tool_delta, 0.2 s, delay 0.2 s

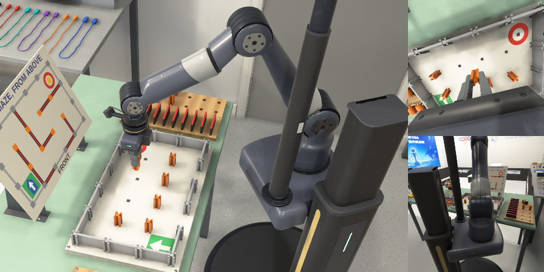R -124 1049 1009, 0 100 0, 21 -1 98, 17. Base. Camera 1168, 5 68 73, 100 -7 0

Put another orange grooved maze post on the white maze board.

R507439542501500500483 B500500500
